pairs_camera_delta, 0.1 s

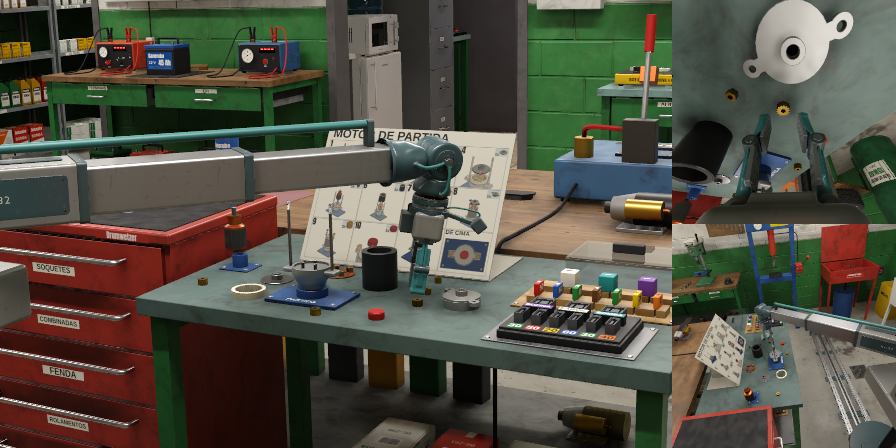R 145 105 2005, -14 97 22, 3 23 -97, 34. Base. Camera 1480, -3 -97 -22

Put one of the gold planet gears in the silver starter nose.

position x=+1 y=+15 z=+5 | base forward=+0 left=+0 turn_left=+0.0
